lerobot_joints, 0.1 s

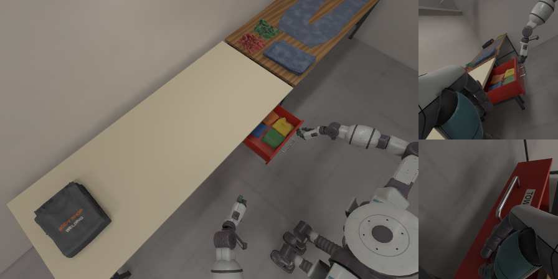R joints 134 100 -124 105 99 -23 -100, 600 -658 696, 62 -42 -66, 29 91 -30, 10, tips 22 43 153, 30 73 154, 6 73 154. L joints 131 77 -98 123 127 -38 -45, 606 189 936, 12 -35 -93, -29 88 -37, 44, tips 21 -25 153, 30 -90 154, 6 -90 154. Torso joints 302. Base. Camera 638 441 2178, 27 -33 -90, -74 -67 2
{"right_j1.pos": 133.7, "right_j2.pos": 100.1, "right_j3.pos": -124.2, "right_j4.pos": 105.4, "right_j5.pos": 98.9, "right_j6.pos": -22.6, "right_j7.pos": -100.3, "right_grip.pos": 8, "right_thumb_x.pos": 21.7, "right_thumb_y.pos": 42.5, "right_thumb_z.pos": 152.8, "right_index_x.pos": 29.8, "right_index_y.pos": 72.9, "right_index_z.pos": 154.4, "right_middle_x.pos": 6.1, "right_middle_y.pos": 72.7, "right_middle_z.pos": 154.1, "left_j1.pos": 131.1, "left_j2.pos": 77.0, "left_j3.pos": -97.9, "left_j4.pos": 123.4, "left_j5.pos": 127.1, "left_j6.pos": -37.5, "left_j7.pos": -44.9, "left_grip.pos": 37, "left_thumb_x.pos": 21.2, "left_thumb_y.pos": -25.5, "left_thumb_z.pos": 153.4, "left_index_x.pos": 29.5, "left_index_y.pos": -90.3, "left_index_z.pos": 154.4, "left_middle_x.pos": 6.2, "left_middle_y.pos": -89.9, "left_middle_z.pos": 154.3, "t1.pos": 302.2, "forward.pos": 0.0, "left.pos": 0.0, "turn_left.pos": 0.0}

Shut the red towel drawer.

{"right_j1.pos": 131.9, "right_j2.pos": 97.1, "right_j3.pos": -123.0, "right_j4.pos": 103.4, "right_j5.pos": 100.1, "right_j6.pos": -21.5, "right_j7.pos": -99.9, "right_grip.pos": 10, "right_thumb_x.pos": 21.8, "right_thumb_y.pos": 41.9, "right_thumb_z.pos": 153.3, "right_index_x.pos": 29.8, "right_index_y.pos": 73.5, "right_index_z.pos": 155.1, "right_middle_x.pos": 5.8, "right_middle_y.pos": 76.2, "right_middle_z.pos": 155.8, "left_j1.pos": 131.0, "left_j2.pos": 77.0, "left_j3.pos": -97.9, "left_j4.pos": 123.3, "left_j5.pos": 127.2, "left_j6.pos": -37.5, "left_j7.pos": -45.0, "left_grip.pos": 37, "left_thumb_x.pos": 21.5, "left_thumb_y.pos": -25.1, "left_thumb_z.pos": 153.5, "left_index_x.pos": 29.5, "left_index_y.pos": -90.5, "left_index_z.pos": 154.5, "left_middle_x.pos": 6.1, "left_middle_y.pos": -90.1, "left_middle_z.pos": 153.8, "t1.pos": 302.3, "forward.pos": 0.2, "left.pos": 0.0, "turn_left.pos": 0.0}
